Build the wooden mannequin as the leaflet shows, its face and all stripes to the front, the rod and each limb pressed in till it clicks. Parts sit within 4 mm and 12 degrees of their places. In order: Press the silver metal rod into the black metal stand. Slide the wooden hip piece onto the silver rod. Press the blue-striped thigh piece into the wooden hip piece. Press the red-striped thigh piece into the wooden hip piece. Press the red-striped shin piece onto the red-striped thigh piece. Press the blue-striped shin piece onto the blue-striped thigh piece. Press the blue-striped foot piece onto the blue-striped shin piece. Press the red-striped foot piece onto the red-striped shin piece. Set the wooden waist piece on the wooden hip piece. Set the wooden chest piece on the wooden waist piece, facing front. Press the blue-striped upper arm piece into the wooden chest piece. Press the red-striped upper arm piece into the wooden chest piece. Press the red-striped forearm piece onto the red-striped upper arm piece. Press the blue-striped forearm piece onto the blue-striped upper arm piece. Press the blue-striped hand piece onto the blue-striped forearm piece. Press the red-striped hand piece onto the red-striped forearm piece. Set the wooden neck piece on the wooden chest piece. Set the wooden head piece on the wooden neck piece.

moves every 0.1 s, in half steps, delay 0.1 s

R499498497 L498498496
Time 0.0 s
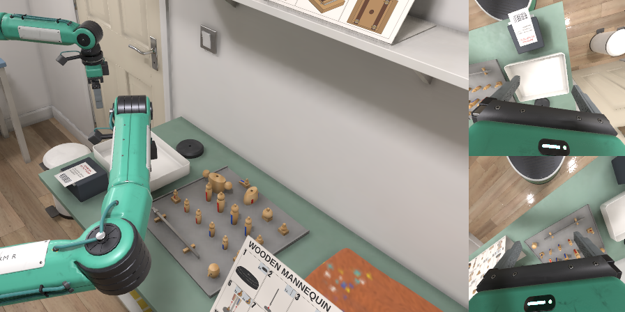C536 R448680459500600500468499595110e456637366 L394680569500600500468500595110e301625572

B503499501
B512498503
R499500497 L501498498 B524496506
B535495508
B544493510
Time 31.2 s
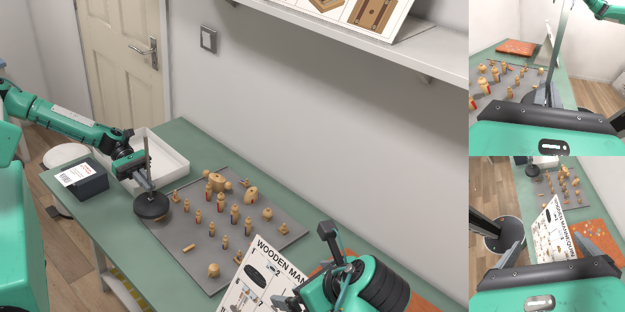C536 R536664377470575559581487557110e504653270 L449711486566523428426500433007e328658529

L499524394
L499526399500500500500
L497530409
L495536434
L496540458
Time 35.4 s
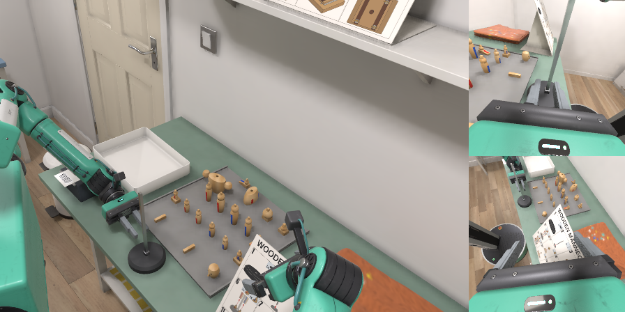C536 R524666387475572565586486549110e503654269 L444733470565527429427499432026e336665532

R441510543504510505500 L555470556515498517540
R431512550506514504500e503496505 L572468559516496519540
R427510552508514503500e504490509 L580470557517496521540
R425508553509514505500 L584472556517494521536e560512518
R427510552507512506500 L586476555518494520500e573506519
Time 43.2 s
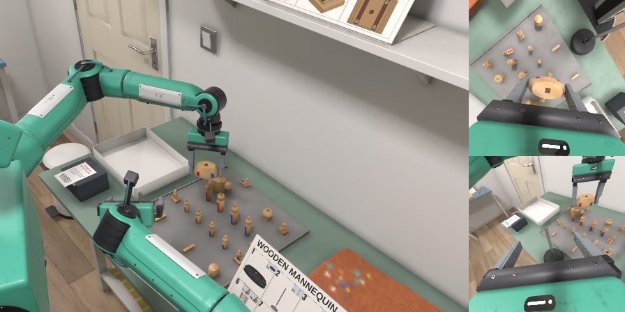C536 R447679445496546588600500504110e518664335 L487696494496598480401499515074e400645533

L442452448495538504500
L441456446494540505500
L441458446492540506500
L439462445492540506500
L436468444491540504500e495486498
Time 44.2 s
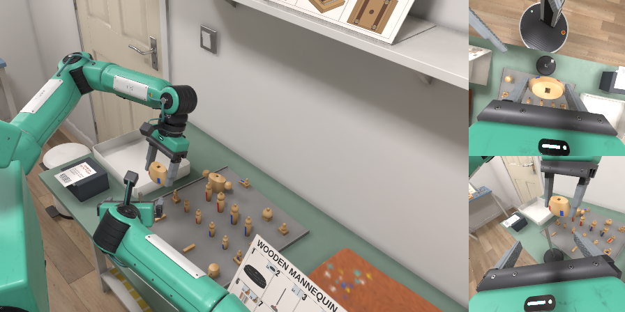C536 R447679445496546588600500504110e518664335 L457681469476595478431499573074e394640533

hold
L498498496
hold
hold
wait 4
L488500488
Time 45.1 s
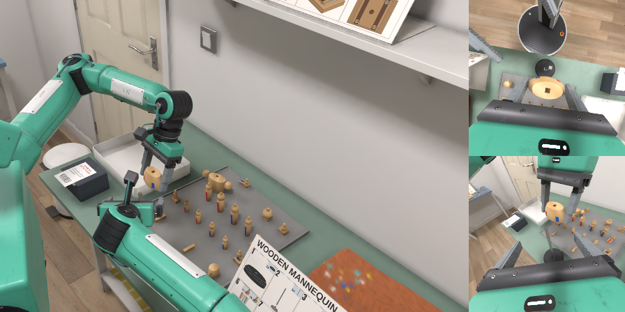C536 R447679445496546588600500504110e518664335 L455683467475594478433499574074e394641534

L477504480498500501500
L468506475
L466506474
L471506476
L478504482
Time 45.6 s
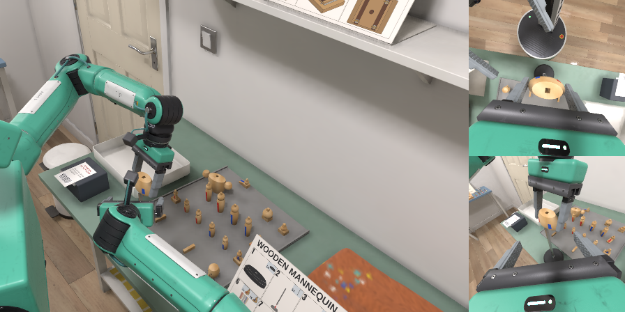C536 R447679445496546588600500504110e518664335 L448685462475594478433500574074e392642534

hold
L496498495
hold
L498498496499500498500
hold
hold
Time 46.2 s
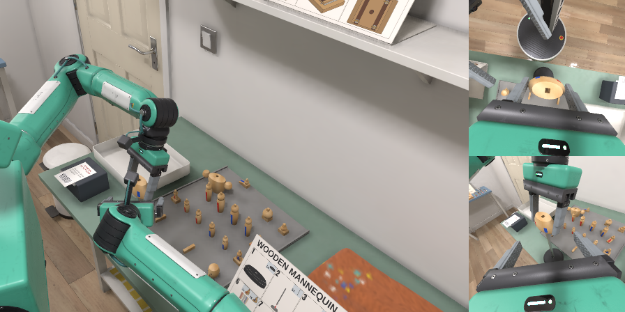C536 R447679445496546588600500504110e518664335 L446685461475594477433500574074e391643535

hold
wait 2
L499502498
L499504498e502498499
L498506496e502498499
L498504496e504498498
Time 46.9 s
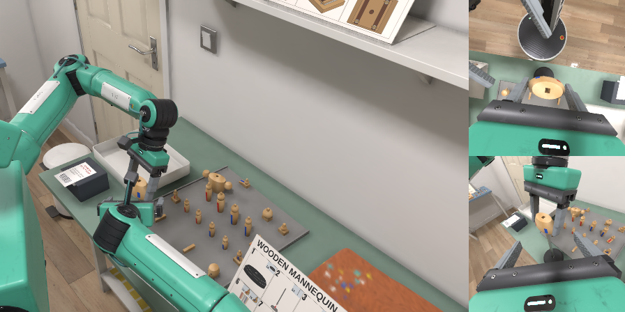C536 R447679445496546588600500504110e518663335 L446686461475594477433500574074e391643535

L498504496
L499504498
hold
hold
hold
L500506496
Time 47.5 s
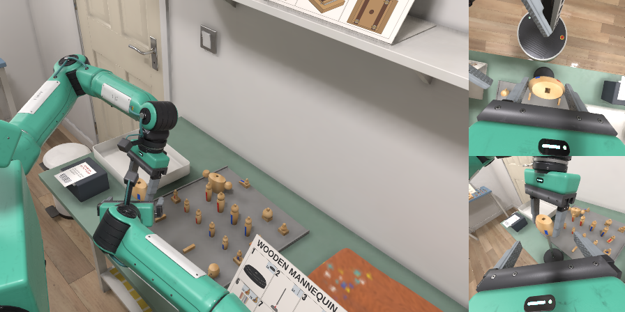C536 R447679445496546588600500504110e518664335 L446687461475594477433500574074e390643535

L500512496
L498514496
L499512498
L499508498
L498502496500500500517
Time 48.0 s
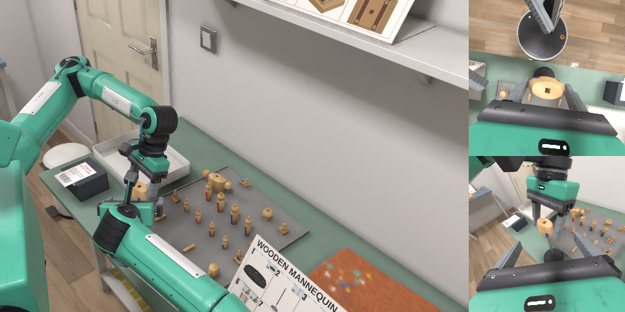C536 R447679445496546588600500504110e518663335 L446691461475594477433500574074e391644535

hold
hold
L499498498
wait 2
R496498486499496498460 L504480503
R493498475497492499460e504488471 L510460506
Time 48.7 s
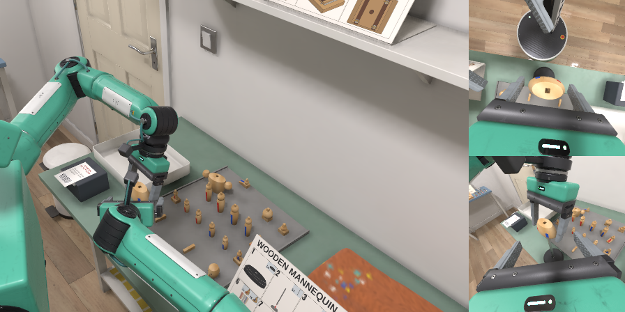C536 R447679444496547588600500505104e518663334 L447690461475594477433501574091e391644535

R494496463497490499460e504480456 L512450507e505480496
R495496461497486499460 L515452508503496501500
R503496474497486499477 L519460511504488500500
R514498491498488501500 L527474516506480499500
R522496509498488501500 L541490525508474498500
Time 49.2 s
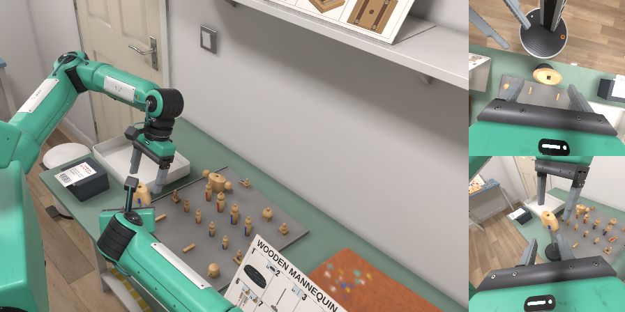C536 R448679438486549586599500516041e519659324 L452679465477595477427499568091e392640534

R527496520498486501500 L552506531511468499500
R530494526498484501500e499468483 L557520533511464499500e516500497
R530494526498482501500 L559528532510462498460e516502497
R528494527498482501500 L557530531507462497460e516504497
R528494527500484500500 L556532529507462497460e518504496
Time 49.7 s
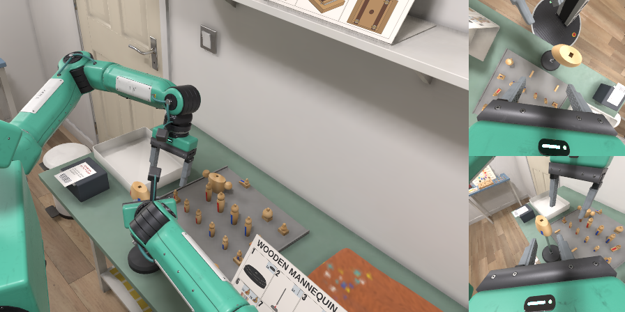C536 R455678444475550583596501528041e519653320 L465683473484596479411495545075e395639533

R531494528500484500500 L557536531507462497460
R531496528501484502500 L557536531507462497474
R532492529503484501500 L557534531507462497500
R529494528503484501500 L557534528505462497500
R529494528503482501500 L557534528505460497500
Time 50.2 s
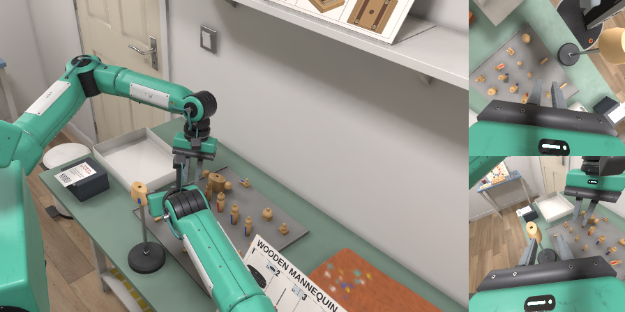C536 R463677452463549579591501542041e519650322 L480693481493598480401495511020e399641532

R531496528503482501500 L557534531505460496500e525508493
R531494528504484503500 L557534531505462496500e527508492
R530494530505484502500 L557536531503462496500e529510491
R530494530505484502500 L556536529502462495500e531512490
R531496532505484502500 L557536531500460496500
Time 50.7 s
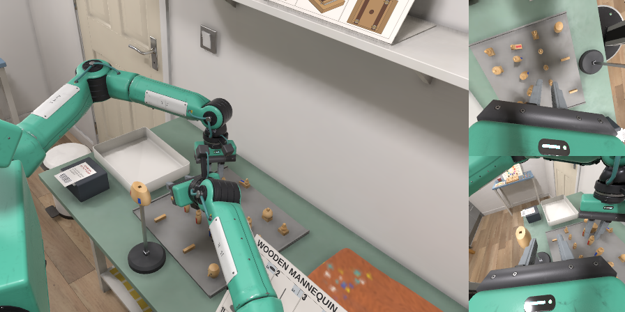C536 R472676461450546573583501555041e519662329 L496703490501598482403497476020e406644530

R527496534505484502500 L556540529500460496500
R523498535506486504500 L552544526500462496500
R513502536506486504500 L544546523500464496500
R498508534505488502500 L535548519500466496500
R490508527 L522544509500474496500
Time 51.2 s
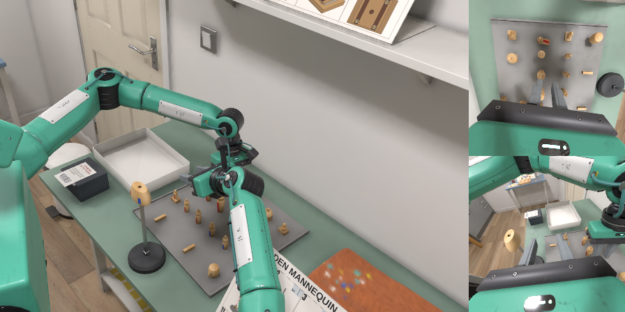C536 R477676471439541567574500567041e516674343 L510716498511598484419500442020e413650528

R488508517502498499500 L510536502498484496500
R491504504 L501520497499492498500
R495500498 L499506498
hold
hold
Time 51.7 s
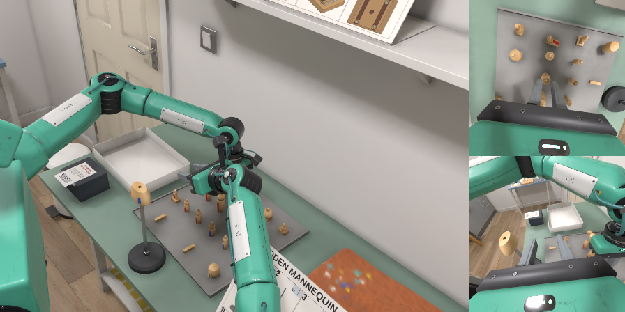C536 R476678474438541567574500568041e515675346 L511721499514598484423500436020e414652528

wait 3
L498512496
L498526496
L499536498
R499498498 L499536498e509512496
L499528498
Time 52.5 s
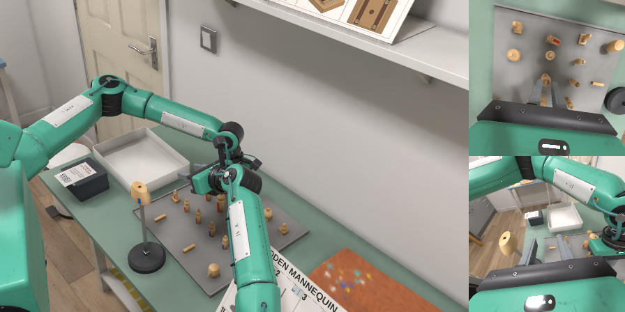C536 R476678474438541567574500568041e515675346 L511727499514598484423500436020e415655528

L499518498
L499510498502500499500
hold
hold
L498496496500500500480
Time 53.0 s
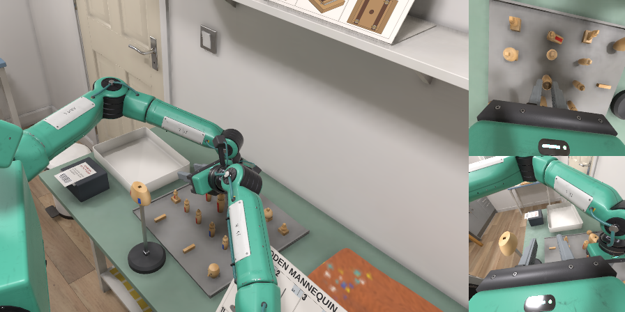C536 R476678474438541567574500568041e515675346 L512731499514598485423501436020e415656528

hold
hold
hold
hold
hold
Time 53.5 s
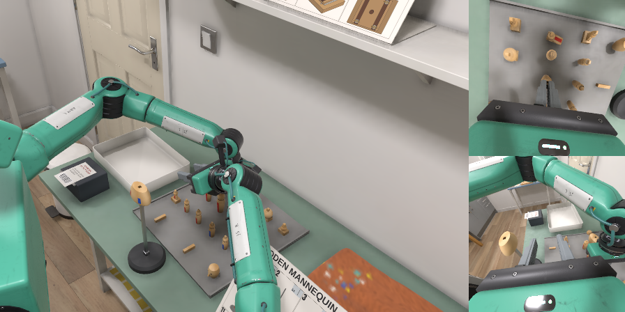C536 R476678474438541567574500568041e515675346 L512731499514598484423501436004e415656528

L497482499
L496462497
L491438495
L480426496
L463416496500498500500
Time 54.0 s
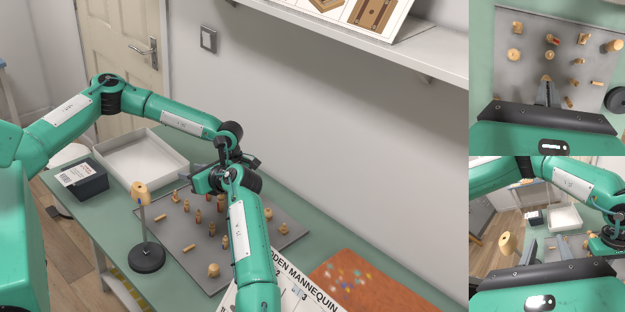C536 R476678474438541567574500568041e515675346 L510722499514598485423501436004e414653528

L446410499
L436410501e446464517
L435412502e445468515
L433412503498498501500e444472513
L433414498e443474511
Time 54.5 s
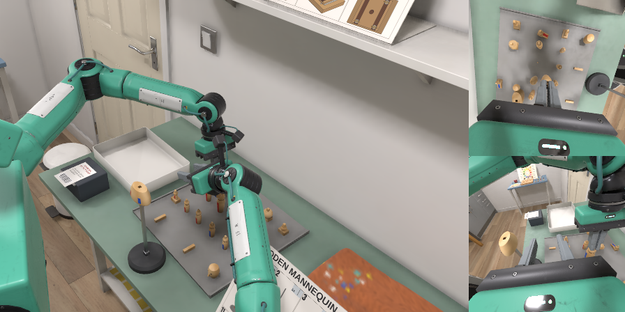C536 R476677474438541567574500568041e515675346 L496700499515598485424501435004e400644533

L436418486
L440422471501498502500
L445432449
L450440431
L457452423498498501500
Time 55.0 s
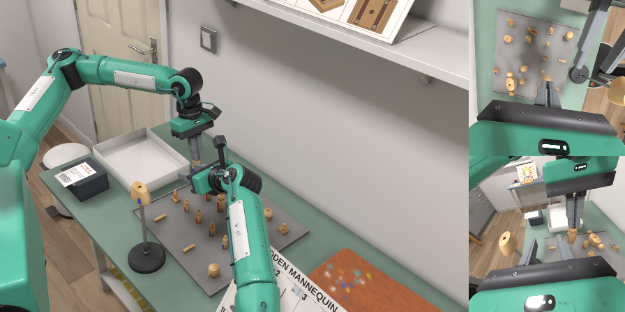C536 R476678474438541567574500568041e515675346 L480681493515598485425501434004e387638535

L464462428
L473472442e506478493
L480480457
L490488474
hold
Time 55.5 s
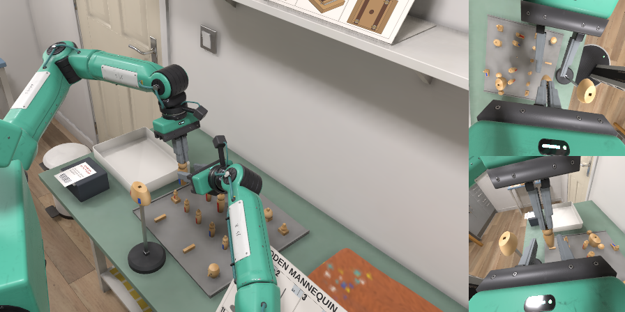C536 R476678474438541567574500568041e515675346 L473673478515598484426500433004e386633533

L499498498
hold
hold
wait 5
L500498496
hold
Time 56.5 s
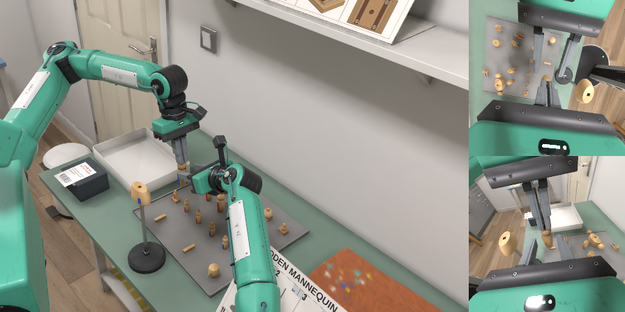C536 R476678474438541567574500568041e515675346 L473673478515598484426500433004e386633533

hold
hold
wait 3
R490504507
R481510516499502503500
R475514523
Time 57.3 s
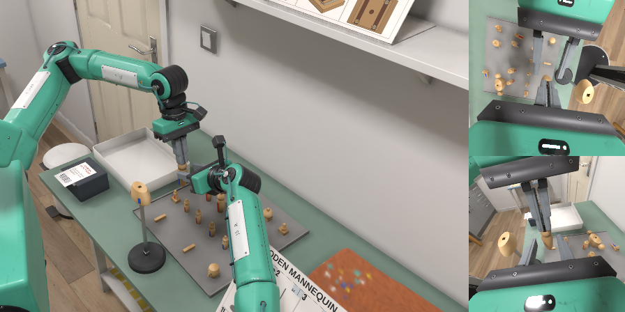C536 R475678475438541567574500568041e515675346 L473673478515598484426500433004e386633533

R477514522
R479512517
R485508511
R491502504
R496500500
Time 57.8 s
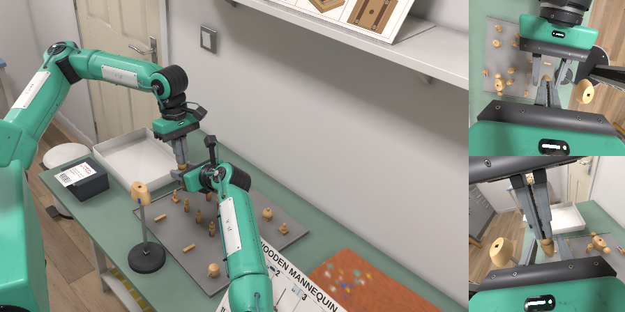C536 R470682480438541568574501567041e513676352 L473673478515598484426500433004e386633533

hold
R498498496500500500460
hold
hold
hold
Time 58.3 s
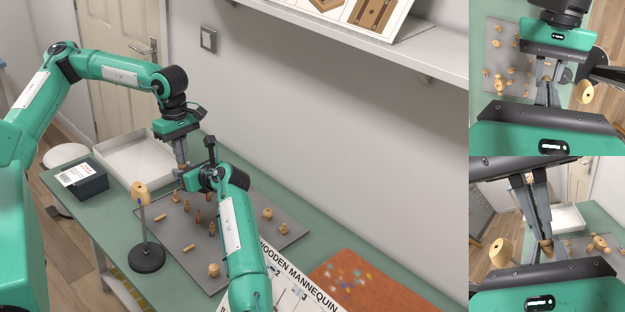C536 R470682480438541567574501567026e513676352 L473673478515598484426500433004e386633533

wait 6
R500496496 L499498498502500499516
hold
hold
R498498496
hold
hold
R497514495 L496478500
R497528493 L492460502498500501500
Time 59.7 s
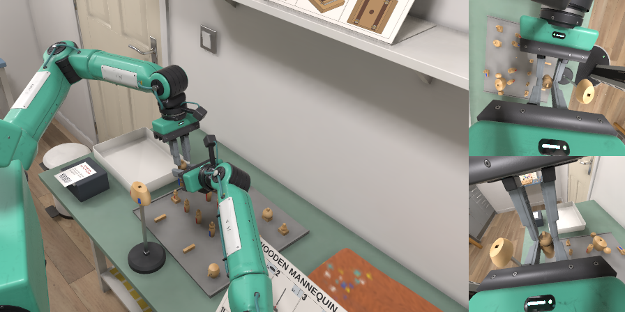C536 R470682480438541567574501567026e513677351 L473673478515598484426501433020e386632533

R495536485 L488456499493508499500
R493534475 L483466492485516501500
R490532465 L475476485479522499500
R488530457 L467486478476526496500
R489526452e507510459 L460496472473526495500
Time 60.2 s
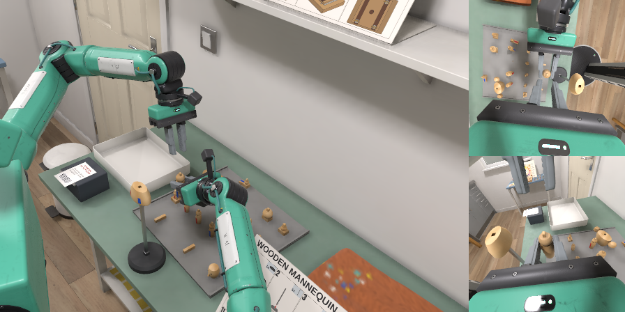C536 R468690476438540568574501567026e514682347 L470665477513596474420495441020e383633534

R485524450e507508455 L461502470473526495480
R484520448e506510455 L463508469472526493500
R484520448e503514454 L464510471472526493500
R484518448501500497500e501514455 L464510471473526490500
R482516449e501510455 L466512470473524489500
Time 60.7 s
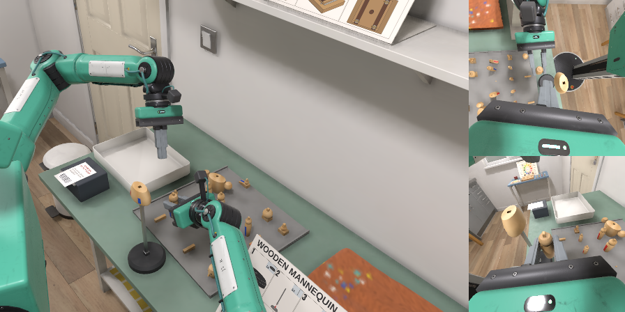C536 R465697463439541568574501567026e515684334 L460666470509586449408488463000e374642537

R478516448 L468514469473522489500
R475516452 L470516470472522487500
R470514465 L476514472473520486500
R466510480 L479514474476518487500
R466506498 L484516475477516489500
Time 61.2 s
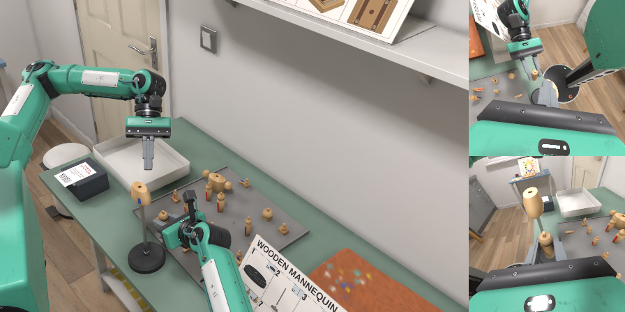C536 R459701452439541568575500567026e516686324 L452670463506570428401494486000e365650538

R470502512 L490520474479514488500
R477500517 L494524474485508492500e500510500
R485500511 L496524478494504496500e504502500
R491498504 L497516484
hold
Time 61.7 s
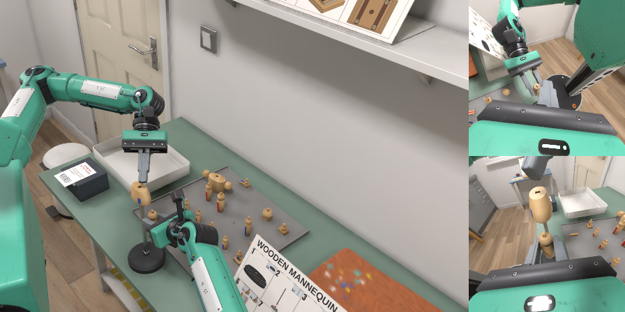C536 R453703454439541568574500567026e516685328 L450676458504558418400501496000e363654538

hold
L499498498
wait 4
R487498510 L500504496
R478498524502500499500 L500508496
R474498530 L501510497
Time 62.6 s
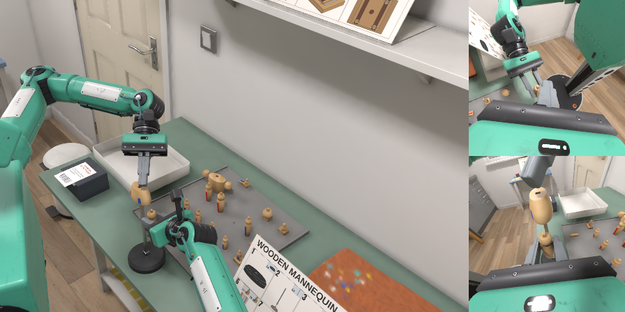C536 R451703456439541568574500567026e515685332 L450677456503558418400501496000e363654538

R480498523 L499508498502500499500
R487498510 L500504496
hold
hold
hold
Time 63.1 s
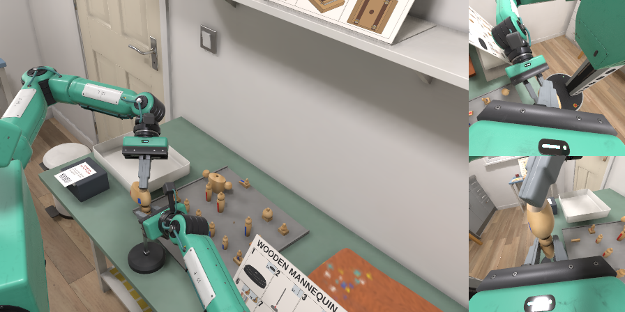C536 R448703460439541568574499567026e515684336 L451679456503558419400501496000e364655538

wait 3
R499496498502500499500
R499492498502502499500 L497500499
R500490496
R502490495 L498502496
R501490497 L500506496
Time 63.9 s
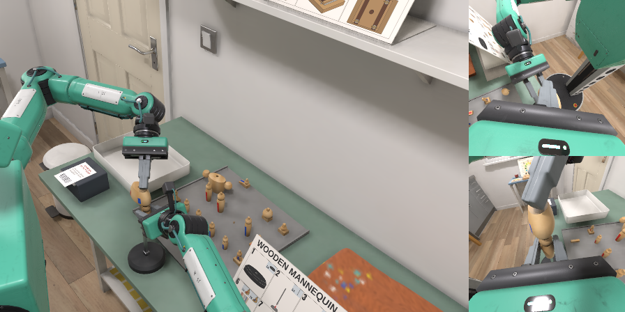C536 R448702460440540569575499566026e515683336 L450679457504558419400501496000e363655538

R499490498 L498508496
R497492499
L499502498501502502500
hold
hold
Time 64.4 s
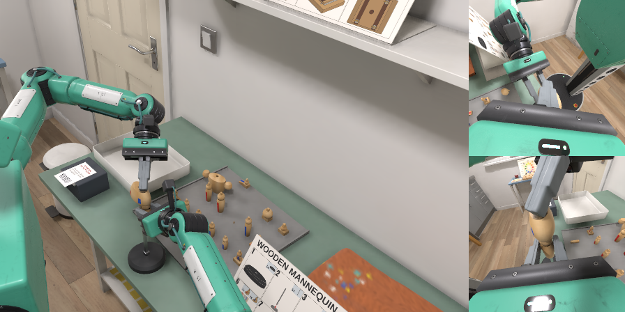C536 R448700460440540569575499566026e516682336 L451680457503558419400501497000e364655538

L496502497
R498498496
R498496496
R499492498 L498504496
R499488498 L498506496
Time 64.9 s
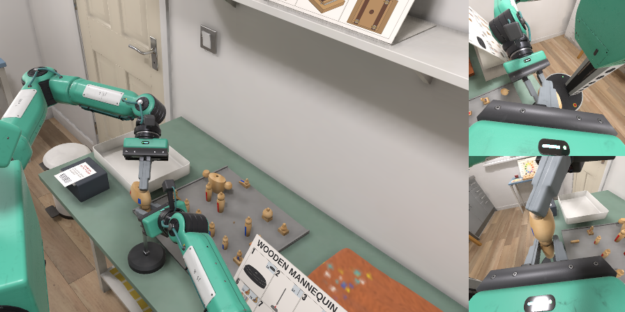C536 R448700460440540569575499566026e516682336 L451680457503558419400500497000e364655538

R499486498 L498508496
L498510496
hold
hold
R498492496 L496502497
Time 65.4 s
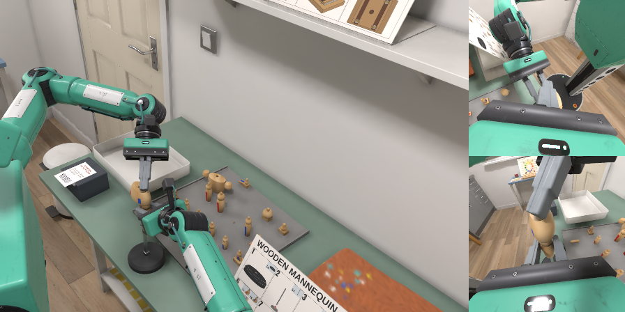C536 R448700460440541568575499566026e516681336 L451680457503557418400501497000e364655538

R498496496 L496494497
R500502496 L497484495
R500506496 L497476495
L498480496
hold
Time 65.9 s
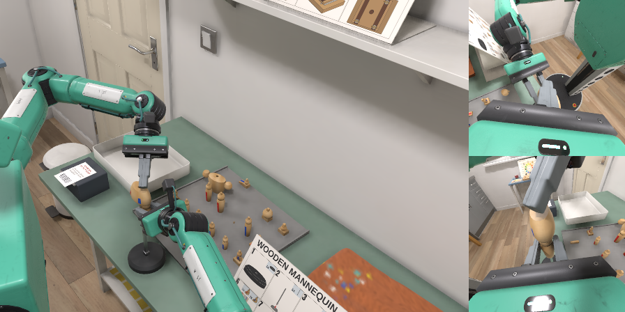C536 R448699460440540569575499566026e516682336 L450678456502558419400500497000e364654538

hold
hold
R498502496500500500515
hold
hold
R499500498
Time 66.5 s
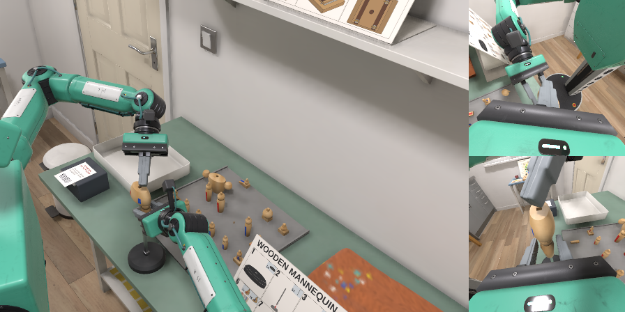C536 R448700460440540569575499566041e516682336 L451677457502558419400500497000e364654538

hold
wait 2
L517494512502496499500
L538494529504494500500
L558504548505492502500
L568520561505488502540e533494500
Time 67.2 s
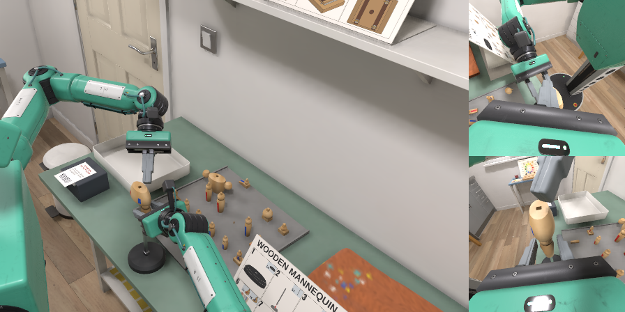C536 R448700460440540569575499566041e516682336 L454676460504559420400500495000e366654538

L571538571507486501540
R499498494 L567548572509486500540
R508498485 L562556570507486501500
R520498473 L557556564507488501500
R529494462499500498500 L551552556507488501500
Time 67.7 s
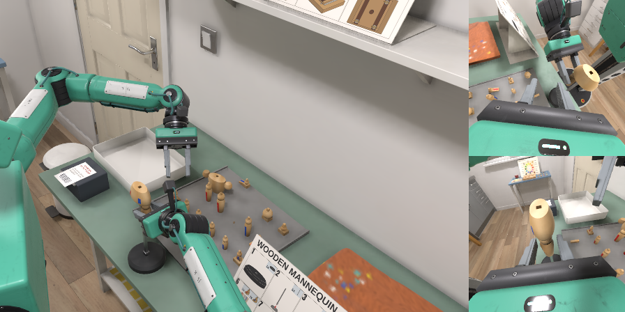C536 R449700459440540569575499566041e516683332 L473688480513564424401499483041e375656538

R530484461e505492458 L545548548505488502500
R526462466496500497500 L540548547504490500500
R520440473493498494500 L540550547504490500500e531508496
R507420488492498493500 L544556552506488499500e533506495
R493412503492500493460 L547560553506486499500
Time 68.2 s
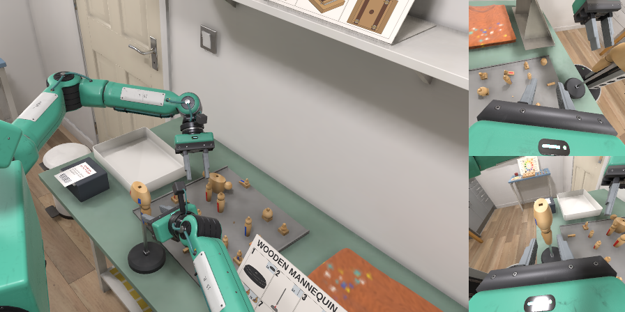C536 R456693451441544568575499567041e517677326 L484700492518567428403499475041e381658538

R471416523492500493500 L548566555504486500500
R457426540492500493500 L547568553504488500500
R452444549493500494500 L542566547504488500500
R454464548493500494500 L535560537504488500500
R462488538496500495500 L525552526504490500500
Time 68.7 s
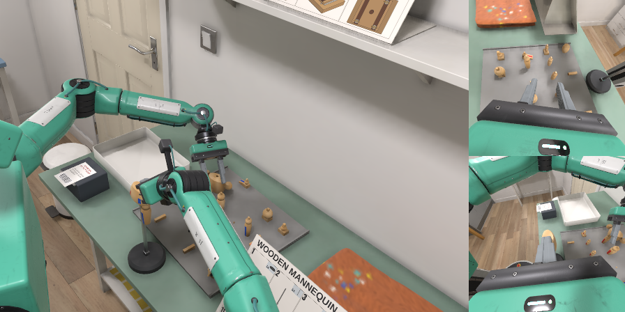C536 R449674459443552564574499567000e518657339 L496717507525569433407499464041e390663536

R472506529496500497500 L517546516504492500500
R482518517 L509540509504494498500
R487520510e494504520 L504532503
R493514503 L502516499
L499504498500498500500
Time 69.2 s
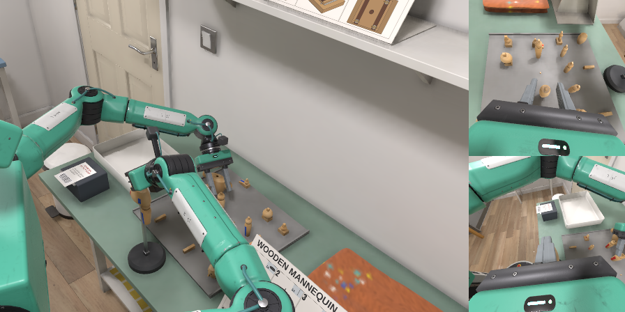C536 R442676466444556562574500567000e515653349 L501729511530571436409501459041e394668535

hold
hold
hold
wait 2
L500512496e512502497
L500526496
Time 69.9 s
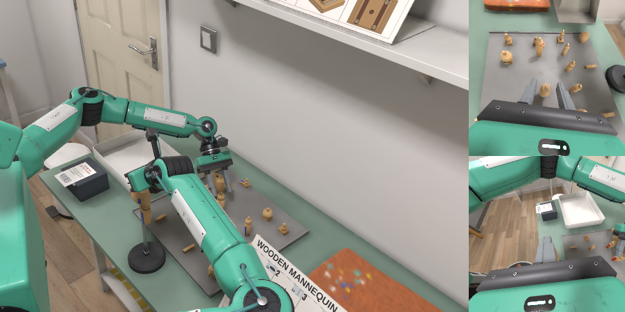C536 R442676466444555562574499567000e515653349 L501730512530571436409500458041e394668535

L498534496
L498534496
L498528496
L499520498502500499500
L499508498
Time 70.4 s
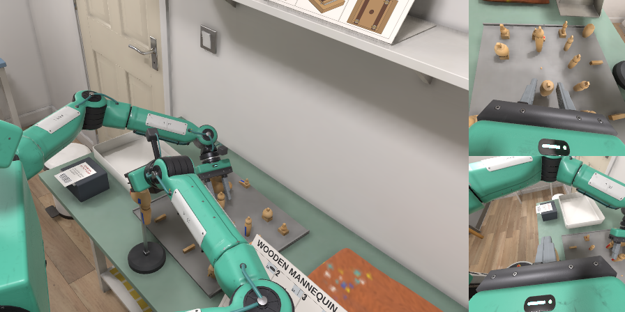C536 R442676467444555562574499567000e515652349 L501739511530571436409500458041e396672534

hold
hold
L498498496500500500460
hold
hold
